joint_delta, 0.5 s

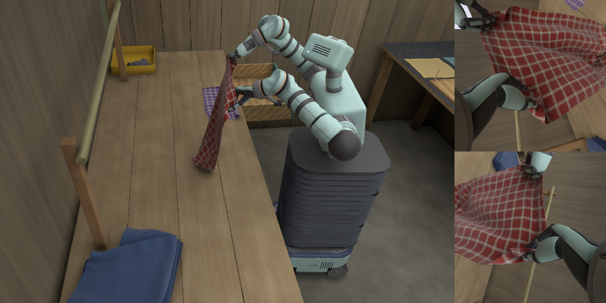R joints 136 40 -61 91 112 -121 53, 498 9 1274, 57 -47 -67, 64 77 1, 0, tips 10 35 105, 18 39 104, 3 42 107. L joints 150 95 -100 124 102 -66 19, 505 231 1197, 63 32 -71, -57 81 -13, 0, tips 11 -37 105, 18 -40 105, 3 -40 106. Torso joints 169. Base. Camera 541 1262 1893, -3 -75 -66, -100 0 4

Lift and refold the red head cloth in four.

R526569502568567477522500t508539475i497477485m502483490 L514460530389670541235500t508463476i496524485m502515490 T501 B500500500
